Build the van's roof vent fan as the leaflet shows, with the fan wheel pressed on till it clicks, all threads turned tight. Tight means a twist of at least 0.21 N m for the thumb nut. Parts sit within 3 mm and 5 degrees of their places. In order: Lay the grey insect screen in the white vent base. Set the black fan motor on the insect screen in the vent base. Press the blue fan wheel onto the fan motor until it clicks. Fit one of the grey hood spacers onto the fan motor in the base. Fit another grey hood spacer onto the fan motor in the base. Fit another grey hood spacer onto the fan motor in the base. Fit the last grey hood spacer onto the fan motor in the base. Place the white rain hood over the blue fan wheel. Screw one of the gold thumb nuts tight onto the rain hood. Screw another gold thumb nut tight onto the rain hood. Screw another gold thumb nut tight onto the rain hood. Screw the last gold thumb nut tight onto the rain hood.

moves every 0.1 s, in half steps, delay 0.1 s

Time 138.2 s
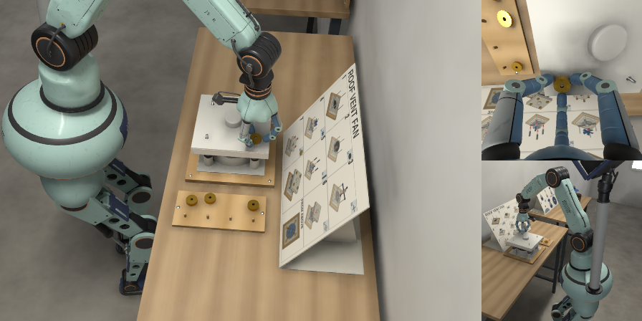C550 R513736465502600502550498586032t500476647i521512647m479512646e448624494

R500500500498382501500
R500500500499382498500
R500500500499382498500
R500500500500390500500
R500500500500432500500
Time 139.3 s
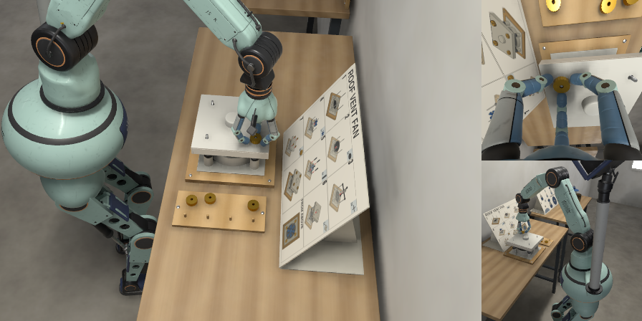C550 R513736465500600501422500563032t500476647i521512647m479512646e448625494

Rt500505500i496498500m504498500
Rt500505500i496498500m504498500
R500500500500508500500t500501500i498499500m501499500
R500500500500546500500t500505498i493496497m506496497
R500500500498584501500t500508496i488494494m511493494
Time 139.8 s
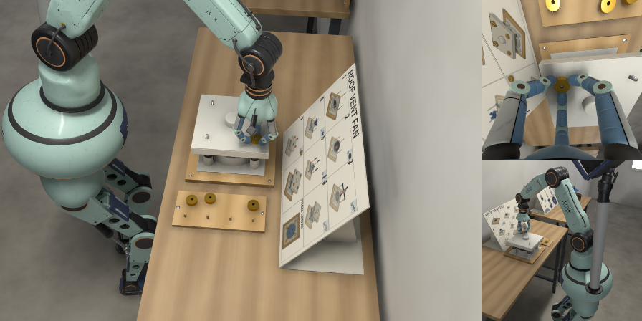C550 R513736465500600501424500565024t500481647i518510647m482511647e448625494

R500500500498602501500t500511494i486493492m513491492
R500500500500606500500t500510495m512491493
R500498500501608502500
R500498500501608502500m511491494
R502498499500608500500
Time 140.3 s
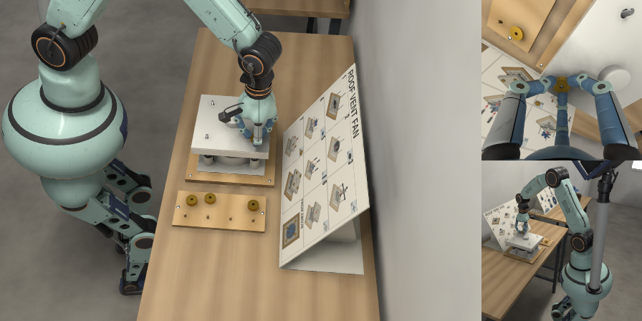C550 R513736465500600501505499600021t500482646i516509646m484511646e448625494

R500498500500608500500
R500498500501608502500
R502498499501606502500
R502498499501606502500
R500498500498608501500
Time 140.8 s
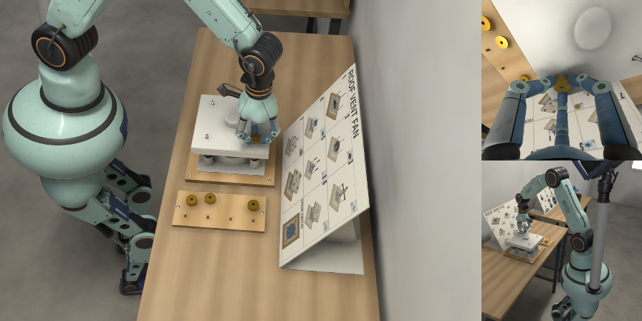C550 R513736465500600501587499549021t500482646i517509646m484511646e448625494

R500498500498606501500
R500498500500606500500m509490494
R500498500501608502500
R500498500501608502500
R500498500500608500500
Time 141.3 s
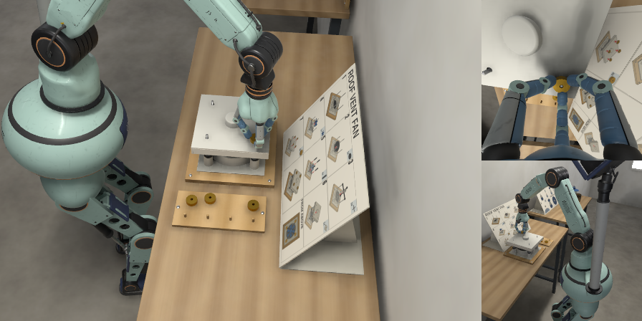C550 R513736465500600501587501451021t500481646i517508646m484511646e449625494

R500498500500606500500
R500500500500606500500i486496494m509489494
R501500502500602500500
R503498501500564500500i485499494m507486494
hold
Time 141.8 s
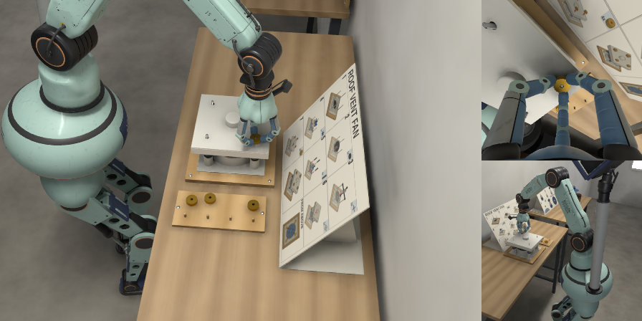C550 R513736465501600502507502400021t500481646i518506646m485511646e448625494

R499500498500504500500
Ri486501495m510487494
R498500501500502500500t500512494i483500493m513486492
R499500498500516500500t500519490i475495487m521481485
R499500498501530502500t500520489i474495485m522480483
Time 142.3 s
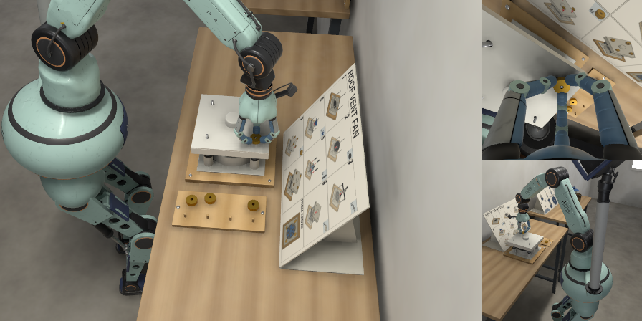C550 R513736465501600502495502400020t500482646i516506645m483510646e448625494

R497498499501536502500i474495485
R497498499500538500500i473497486
R497498499500540500500i473499486m520478484
R497498499500540500500i472500486m519476484
R497498499500538500500
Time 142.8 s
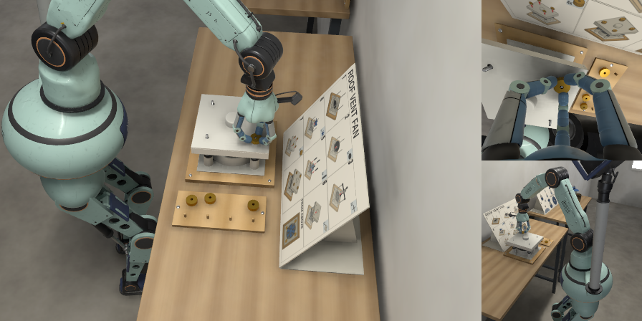C550 R513736465501600502462502407019t500483645i516503645m485512645e449625494

R497498499498538501500i472501486m519475483
R497498499499540503500
R497498499501538502500i472503486m518474484
R497498499500530500500
R496498501500520500500i471505486m517473483
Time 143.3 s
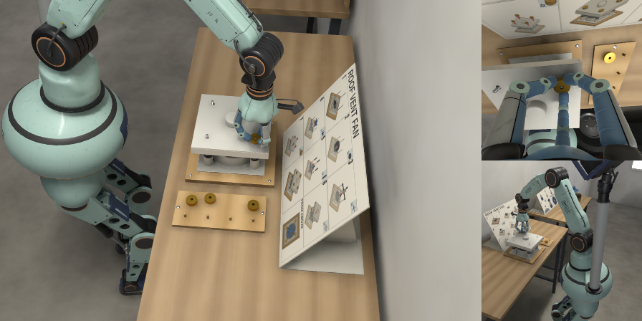C550 R514736465500600502434501425019t500483645i516503645m485513646e449625494

R496498501500516500500
R500500500500494500500t501519490i471506487m517471483
Rt501519490i471507486
hold
Rt501518490i472506487m517471482
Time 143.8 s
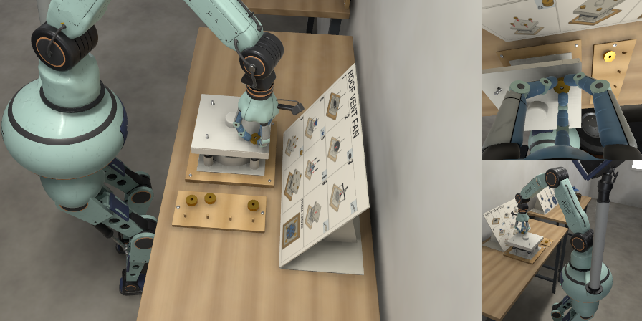C550 R514736465500600501433501425019t500483645i515504645m484512646e449625494

hold
Rt500509495i486499494m510484492
Rt500501500i500499500m501500500
Rt500498500i502501500m499501500
Rt500496500i503503500m496502500
Rt500493500i505507500m493502500
Rt500492501i507509501m493501500
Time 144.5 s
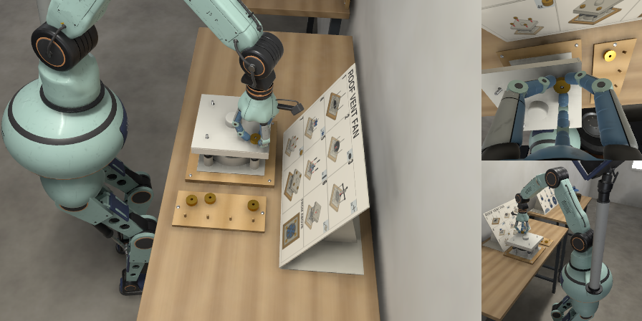C550 R514736465500600501433501426026t500480645i519504645m482514646e449625494

Ri505508501m496500500
Ri502505501
R499490498m500499500
R499472498499496498500
R498466492496482495500
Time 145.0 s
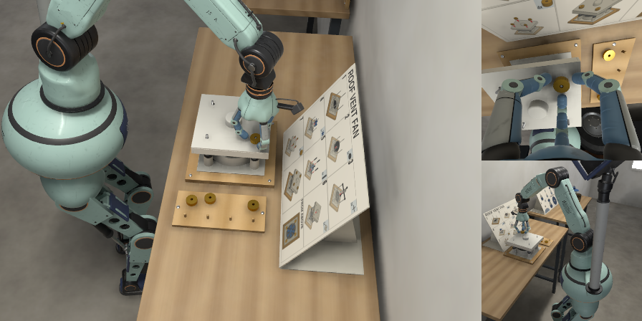C550 R514735465501600501433501426038t500473646i524513646m476514646e448625494

R495474483491460490500
R495484477488446487500
R496488474487440485500
R494490473484436488500
R493494471482436489500
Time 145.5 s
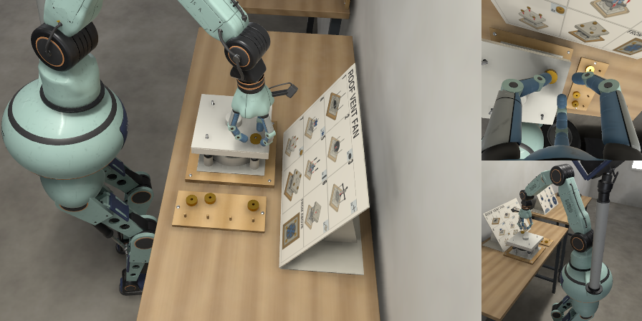C550 R513729459512599494471498404038t500473647i524513646m477514646e441620496

R494496473480436490500
R494498473477438493500
R494502473475438493500
R494506473475436495500
R493512471477436499500
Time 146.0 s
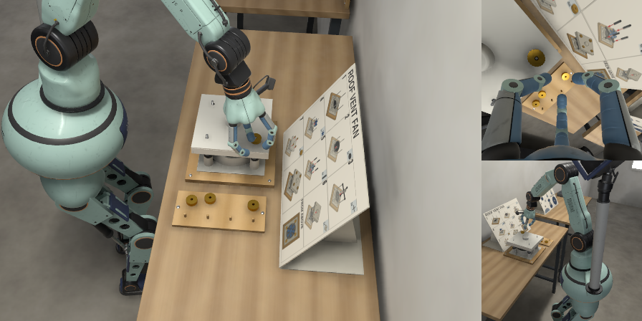C550 R511729451527595485529478407038t500473647i524513646m477514646e436617496

R493522471477436505500
R495530472478436509500
R495534472478438511500
R495536472478438511500
R495538472479438513500
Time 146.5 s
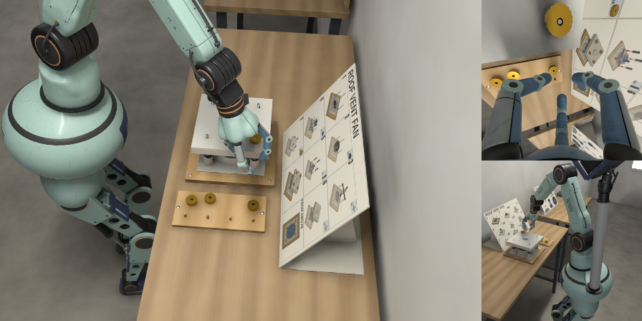C550 R510736443531594483577465446038t500473647i524513646m477514646e438619492

R494538475479438513500
R496536474479440513500
R495530478480450510500
R497522484486464509500
R497512490493478504500
